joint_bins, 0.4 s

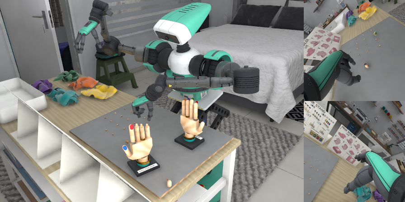R joints 119 63 -50 104 -95 112 -144, 461 -302 1193, 0 -1 -100, 100 0 0, 96, tips 15 -12 123, 21 106 124, 4 106 125, -13 107 122, -28 104 102. L joints 125 56 -107 119 115 -48 -21, 450 66 922, -1 -4 -100, -24 97 -3, 24, tips 15 -20 125, 15 -74 125, 6 -43 75, -10 -40 66, -22 -39 59. Torso joints 161. Base. Camera 1127 875 1512, -60 -67 -44, -72 69 -6

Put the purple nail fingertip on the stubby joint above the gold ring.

128 128 128 128 128 128 128 255 128 128 128 128 128 128 128 128 128 128 128 128 128 128 128 99 106 142 108 150 116 62 64 128 128 128 128 128 128 128 128 128 128 128 128 128 128 128 128 128 128 128
